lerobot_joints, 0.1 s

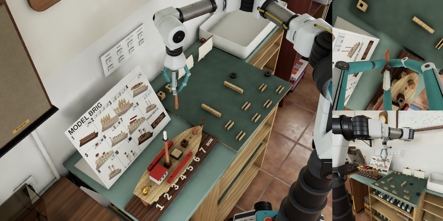R joints 89 62 -86 95 -91 92 68, 514 -314 1044, 0 0 -100, -82 58 0, 5, tips 0 -10 198, 6 4 198, -8 4 198. Torso joints 438. Base. Camera 458 686 2112, 7 -64 -76, -100 -4 -6
{"j1.pos": 88.9, "j2.pos": 62.3, "j3.pos": -86.5, "j4.pos": 94.8, "j5.pos": -90.7, "j6.pos": 92.1, "j7.pos": 67.7, "grip.pos": 3, "thumb_x.pos": 0.0, "thumb_y.pos": -9.7, "thumb_z.pos": 197.5, "index_x.pos": 6.3, "index_y.pos": 3.9, "index_z.pos": 197.7, "middle_x.pos": -8.1, "middle_y.pos": 4.3, "middle_z.pos": 198.0, "t1.pos": 438.5, "forward.pos": 0.0, "left.pos": 0.0, "turn_left.pos": 0.0}

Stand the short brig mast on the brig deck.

{"j1.pos": 90.1, "j2.pos": 56.8, "j3.pos": -85.1, "j4.pos": 99.0, "j5.pos": -89.2, "j6.pos": 94.2, "j7.pos": 76.5, "grip.pos": 4, "thumb_x.pos": 0.0, "thumb_y.pos": 4.5, "thumb_z.pos": 192.3, "index_x.pos": -10.8, "index_y.pos": -6.6, "index_z.pos": 189.6, "middle_x.pos": 10.8, "middle_y.pos": -7.7, "middle_z.pos": 189.0, "t1.pos": 438.5, "forward.pos": 0.0, "left.pos": -0.2, "turn_left.pos": 0.0}
